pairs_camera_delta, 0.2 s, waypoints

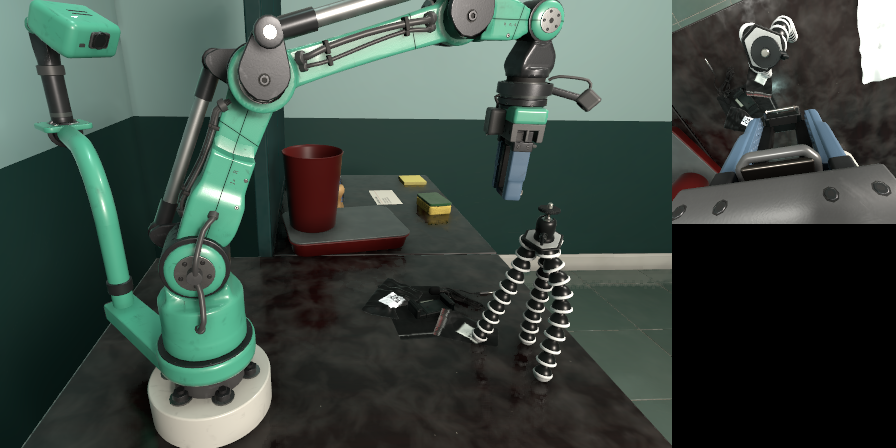R 209 -49 513, -2 92 38, -9 38 -92, 37. Camera 416, 2 -92 -39

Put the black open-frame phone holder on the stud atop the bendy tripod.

position x=+19 y=-7 z=-3 rotation rx=+0.2 ry=-5.8 rz=-2.4 grip=-10
